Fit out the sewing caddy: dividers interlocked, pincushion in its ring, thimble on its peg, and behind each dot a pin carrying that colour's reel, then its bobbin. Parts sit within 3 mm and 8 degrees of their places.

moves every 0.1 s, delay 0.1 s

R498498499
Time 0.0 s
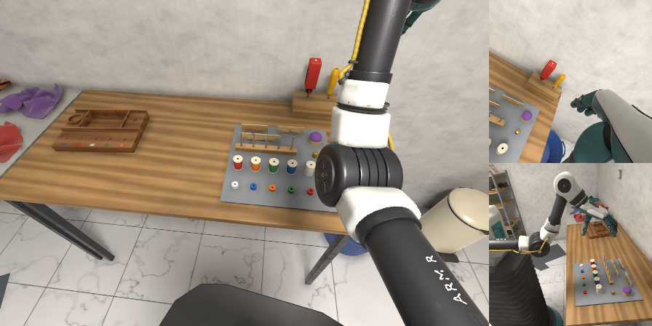C550 R568558368500600500526500597096t515488623i521606624m504606625r487607622l472604602e544573303 E515549

hold
Ri501500500r500489501l500498501
Ri502500500m501500500r500458494l502476507
R499499499m502500500r502437467l506446496
Rm502500500r503451448l507440468
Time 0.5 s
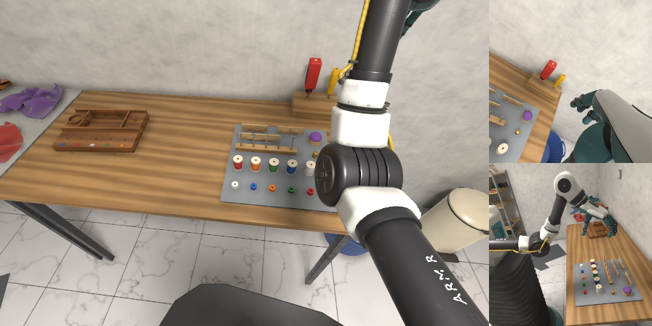C550 R568558368500600500526500597096t515488623i523605624m505606625r487575619l473587608e544573304 E515549

Ri501500500l505464455
Rl501491466
Rl500501485
Rt500501500i500499500m500499500r500501495
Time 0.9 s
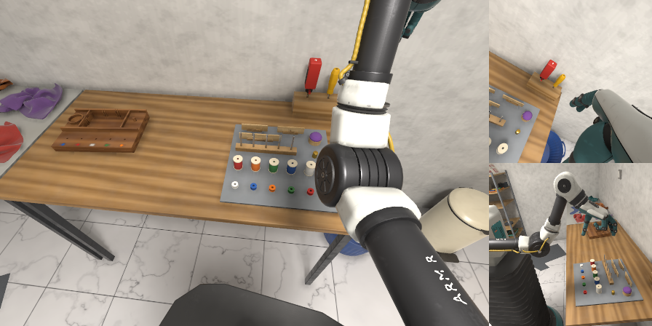C550 R568558368500600500526500597096t515488623i524605624m506606625r490539571l479538563e544573303 E515549

R498497499t500512501i500485501m500488500l500500497
R498496500i500485501
R498496500t500514501i500488500m500488500
Rt500512500i500489500m500488500
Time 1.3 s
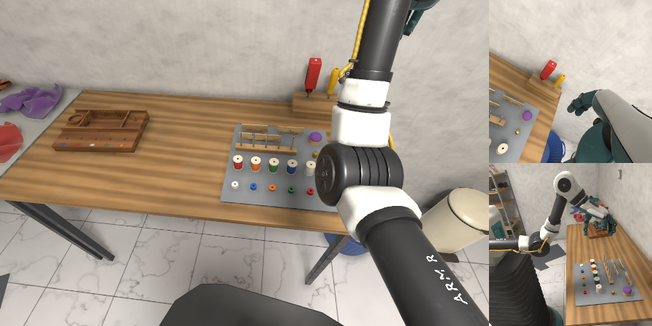C550 R568558368500600500526500597079t515499624i524591625m506595625r490540566l478539560e544573304 E515549

R499498499t500513500i500488500m500488500
Rt500513500i500488500m500488500
Rt500511500i500488500m500488500
Rt500510500i500488500m500488500
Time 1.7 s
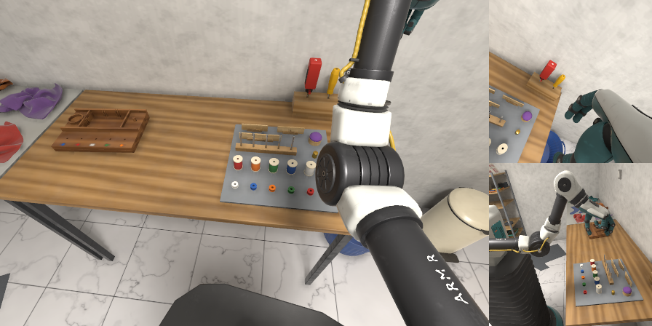C550 R568558368500600500526500597048t515515625i524577625m506580625r490540566l478539559e544573304 E515549

Rt500509500i500488500m500488500
Rt500509500i500494500m500489500
Rt500509500i500496500m500494500 B502508508
Rt500504500m500496500 B505522521
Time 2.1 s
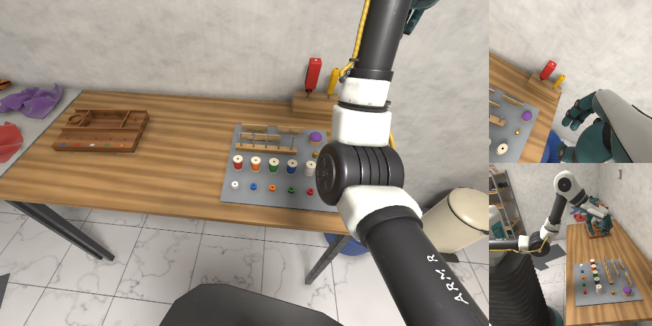C550 R568557368500600500526500597023t515526625i524564626m506565626r490540566l478539559e544573304 E515549

Rm500498499 B509536536
Rt501507498i499496499m500495498r500500499l501501499 B511547546
Rt500502500i500500499m501500500r499500500l501500500 B512552551
Ri500501500m500501501r500500501 B511551549
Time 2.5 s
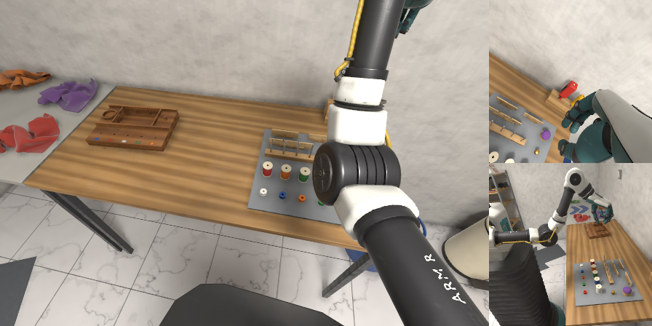C550 R566558369500600500525500597013t516533624i523561625m506561624r490540566l479539559e546572302 E515549

Rm500502501l500500501 B509542541
B506528528
B503511513
Rr500500499
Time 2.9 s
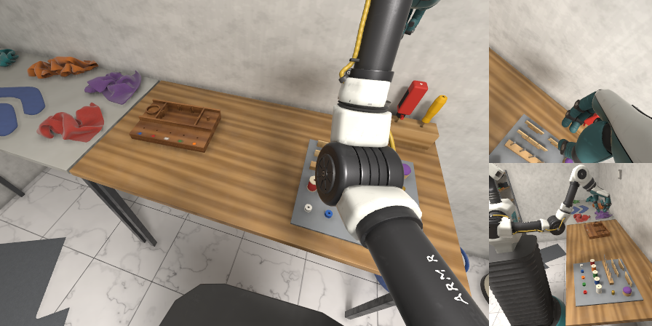C551 R569557367501600500526500597016t515531625i523563625m506562625r490540567l479539560e548572301 E515549

hold
hold
hold
hold
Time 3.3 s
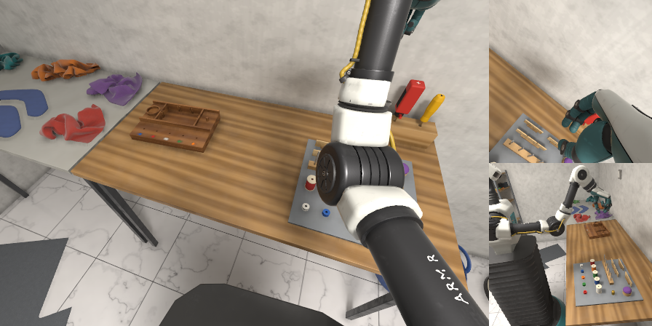C550 R568558368499600500526500597017t515531625i523563625m506563625r490540566l479539560e543573304 E515549

hold
hold
hold
hold
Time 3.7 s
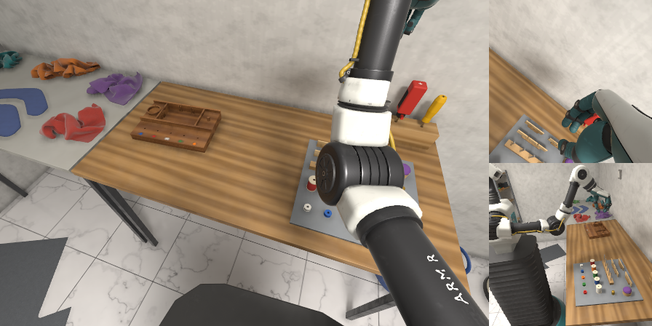C550 R568557368500600500526500597017t515531625i523563625m506563625r490540566l479539560e544572304 E515549

hold
R498500501
R500508505
R506522512500501500500
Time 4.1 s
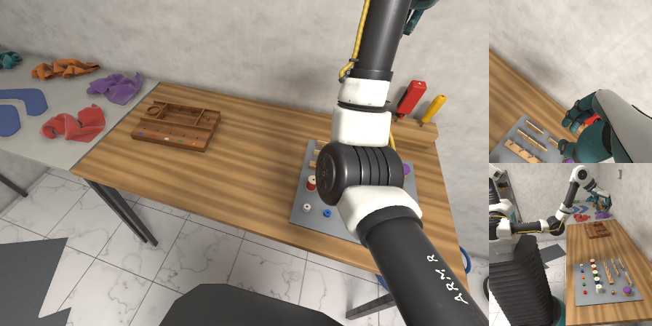C550 R568558369500600500526500597017t515531625i523563625m506563625r490540566l479539560e544573304 E515549

R512541520500502500500
R515557526500503499500
R516571526500503499500
R517581524
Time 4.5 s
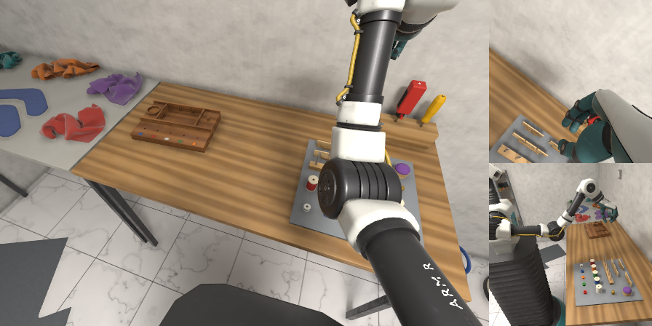C550 R573577378500600499528501596017t515531625i523563625m506563625r490540566l479539560e546580302 E515549

R517586518501502500500
R515583511501503500500
R512573505
R508558501
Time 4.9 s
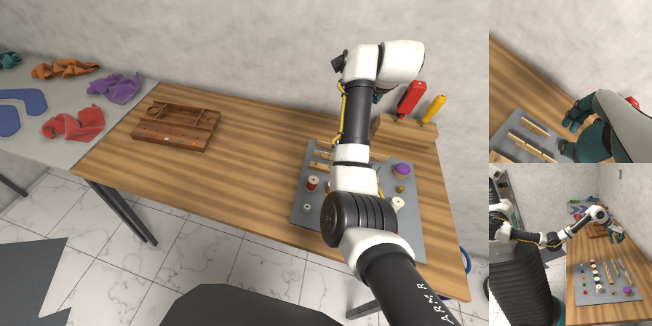C550 R580611384500600499532501595017t515531625i523563625m506563625r490540566l479539560e549594295 E515549

R505537499501501500500
R501516499
hold
hold
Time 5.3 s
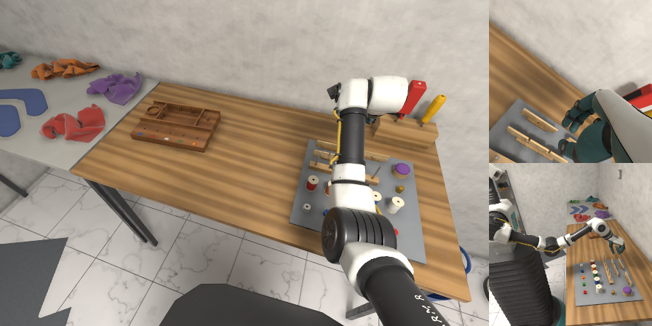C550 R582625385500600500533500595017t515531625i523563625m506563625r490540566l479539560e550601291 E515549

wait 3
R498497499
R498496498
hold
R498498499
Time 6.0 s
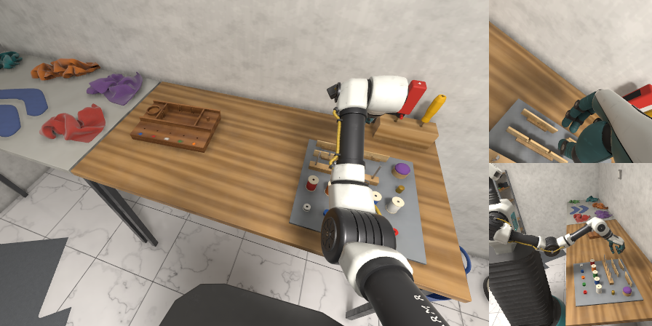C550 R582624384500600500533500595017t515531625i523563625m506563625r490540566l479539560e550601291 E515549

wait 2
E492499
E470496
E437493
E403489
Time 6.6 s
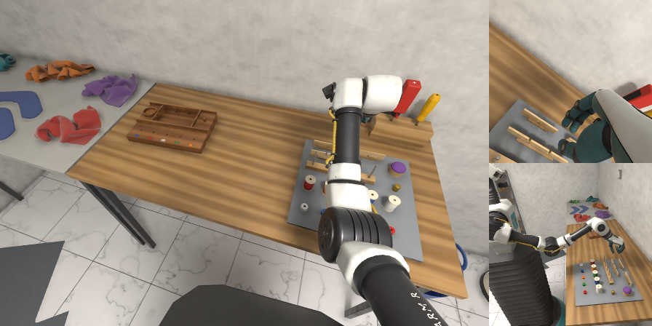C550 R577624387500600500529500596017t515531625i523563625m506563625r490540566l479539560e548601292 E513548

E378486
E367485
E371485
E390487
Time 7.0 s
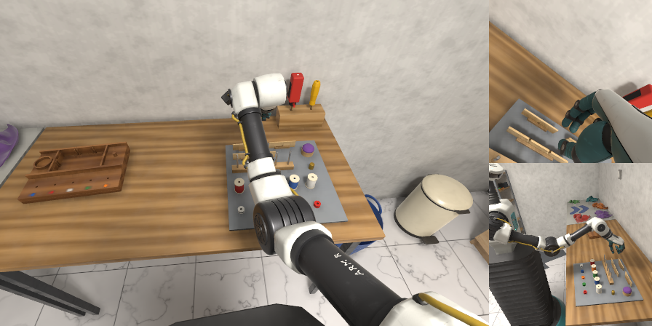C547 R500625403500600500484500599017t515531625i523563625m506563625r490540566l479539560e517602305 E487545

E424491
hold
hold
hold
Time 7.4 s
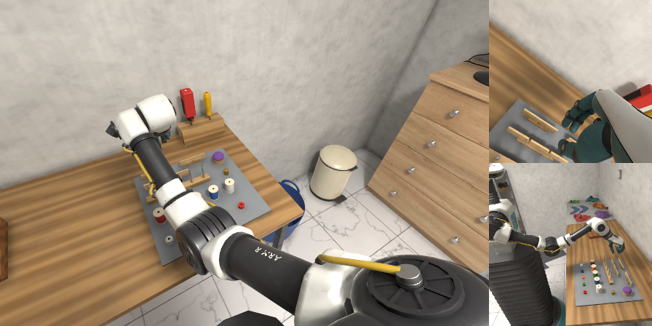C544 R435626388500600500447500585017t515531625i523563625m506563625r490540566l479539560e488603304 E464543

hold
hold
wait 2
R500504499
R500513499
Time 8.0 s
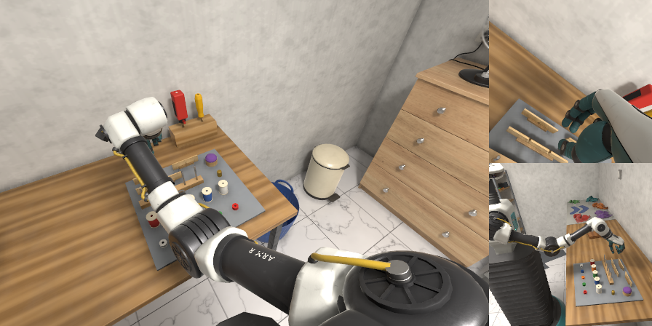C544 R432626386500600500446500584017t515531625i523563625m506563625r490540566l479539560e486603303 E463543

R500526499
R500534499501500500500
R500537498
R500535498
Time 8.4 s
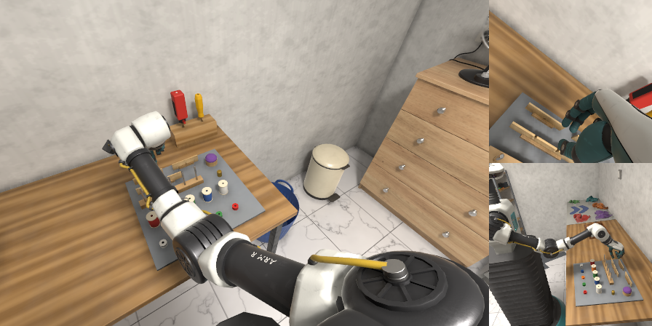C544 R432638387500600500446500584017t515531625i523563625m506563625r490540566l479539560e488606302 E463543

R500527499
R500519499
R500509499
hold
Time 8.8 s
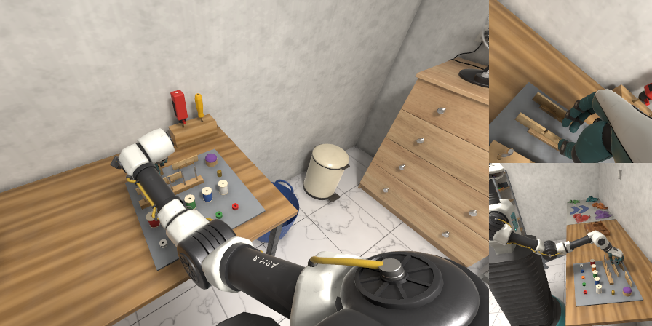C544 R432649386500600500446500584017t515531625i523563625m506563625r490540566l479539560e490609301 E463543

hold
hold
R500506498
R501513498
R501516499
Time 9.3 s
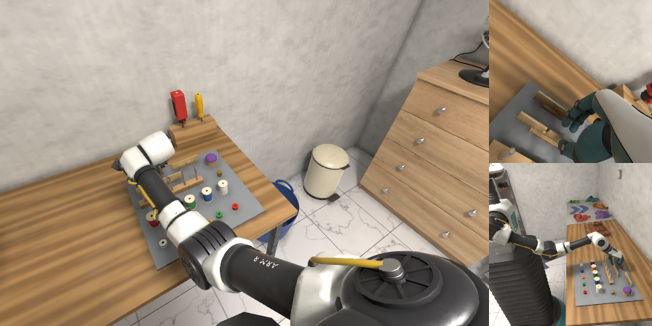C544 R432651386500600500446500584017t515531625i523563625m506563625r490540566l479539560e490609301 E463543

R500511499
R500506499
R500501498
hold
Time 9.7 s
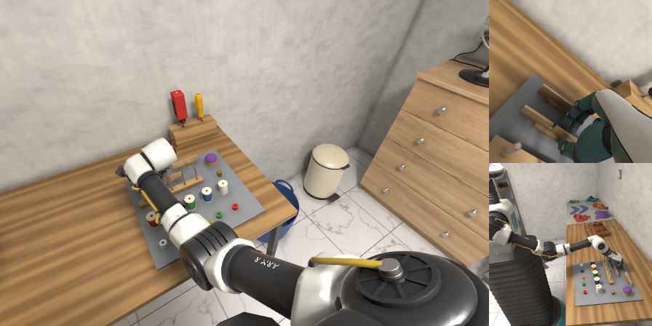C544 R433656387500600500446500584017t515531625i523563625m506563625r490540566l479539560e491610300 E463543

hold
Rt500506500i500495500m500495500
hold
Rt500506500i500495500m500495500
Rt500505500i500495500m500495500
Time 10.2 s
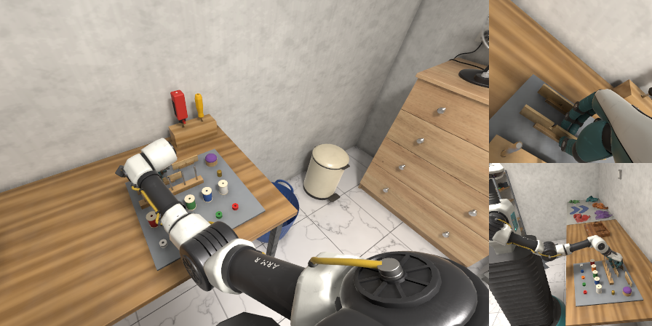C544 R432656386500600500446500584007t515536625i524559625m506558625r490540566l479539560e491610300 E463543

Rt500505500i500495500m500495500
Rt500505500i500494500m500494500
Rt500505498i500498499m500498499
Rt501511496i499497498m500497497r500500498l500500498
